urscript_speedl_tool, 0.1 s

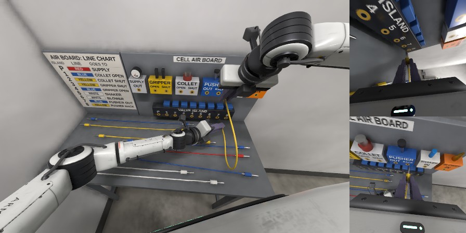R 192 281 360, 5 85 53, 100 0 -9, 13. L 224 464 363, 82 30 48, 36 -93 -2, 13. Base. Head -13 47. Camera 532, 0 73 68, 100 0 0

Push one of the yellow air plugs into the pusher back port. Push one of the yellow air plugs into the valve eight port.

speedl(in_tool([-0.025, -0.002, 0.052, 0.04, -0.06, -0.04]), a=5) # right
rq_move(255) # right
speedl(in_tool([-0.043, 0.018, 0.059, 0.00, 0.00, 0.00]), a=5) # left
rq_move(254) # left
set_base([0.000, 0.000, 0.00])
set_head([0.00, 0.00])
